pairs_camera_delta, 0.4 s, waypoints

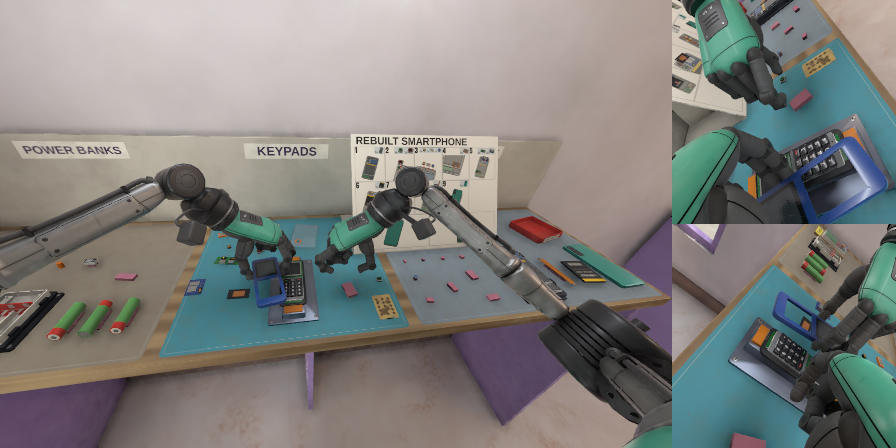R 20 101 507, -7 83 56, -99 3 -16, 31, tips 16 15 107, 16 79 107, 6 44 74, -10 40 66, -22 39 59. L -137 93 491, -5 83 55, -93 16 -32, 47, tips 14 -14 124, 23 -76 125, 6 -76 125, -10 -43 56, -22 -42 51. Base. Camera 415, 6 -83 -55

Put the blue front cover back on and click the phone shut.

R: position x=+36 y=-3 z=+8 rotation rx=+0.1 ry=-0.7 rz=-0.8 grip=-1 thumb thumb_x=+0 thumb_y=+0 thumb_z=+0 index index_x=+0 index_y=+0 index_z=+0 middle middle_x=+0 middle_y=+0 middle_z=+0 ring ring_x=+0 ring_y=+0 ring_z=+0 little little_x=+1 little_y=+0 little_z=-1 | L: position x=+42 y=-7 z=+26 rotation rx=-0.4 ry=+8.9 rz=+5.9 grip=-15 thumb thumb_x=+2 thumb_y=-20 thumb_z=-3 index index_x=-1 index_y=+10 index_z=-2 middle middle_x=+1 middle_y=+9 middle_z=-2 ring ring_x=+0 ring_y=+0 ring_z=+0 little little_x=+0 little_y=+0 little_z=+0 | base forward=+0 left=+0 turn_left=+0.0
